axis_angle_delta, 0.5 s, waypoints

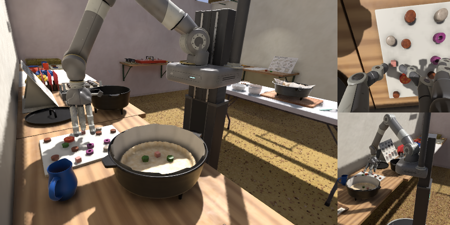R 526 -240 60, 0 1 -100, 29 96 1, 27, tips 0 -26 176, 30 119 162, 0 24 178, -30 125 157. Base. Camera 810 601 439, -66 -66 -35, -72 70 5

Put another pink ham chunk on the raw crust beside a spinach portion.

position: 0.0 -0.1 -2.4; rotation: 0.00 0.00 1.00 1.5; gripper: 1.6; thumb: 0.0 0.2 0.1; index: 0.0 0.6 -0.5; middle: 0.0 -0.2 0.0; ring: 0.0 0.0 0.0
